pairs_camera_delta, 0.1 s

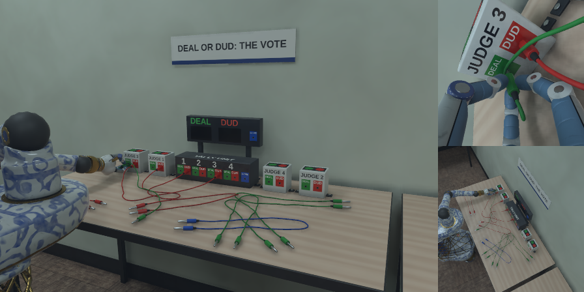R -452 92 1710, 44 7 90, -9 100 -3, 8, tips 0 -12 146, 11 8 146, -9 6 145. Base. Camera 489, -2 -98 -21

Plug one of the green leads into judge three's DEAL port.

position x=+2 y=-1 z=+5 rotation rx=+2.3 ry=-1.1 rz=+4.6 grip=+4 thumb thumb_x=+0 thumb_y=+23 thumb_z=-15 index index_x=-27 index_y=-17 index_z=-22 middle middle_x=+26 middle_y=-16 middle_z=-21 | base forward=+0 left=+0 turn_left=+0.0
